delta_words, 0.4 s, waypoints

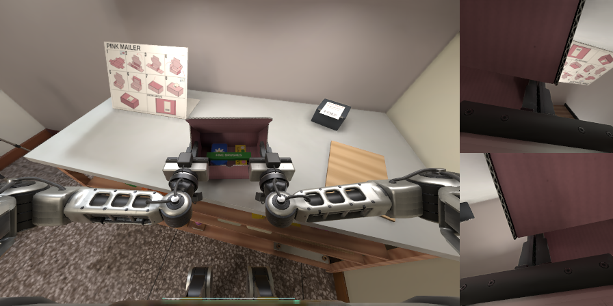R 108 347 335, 0 9 100, -100 0 0, 2. L -113 346 335, 0 9 100, -100 -1 0, 2. Base. Head 0 49. Camera 458, 0 75 66, 100 0 0

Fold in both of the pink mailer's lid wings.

R right 0 tipaway 0 close 2 L right 0 open 12 B500500500
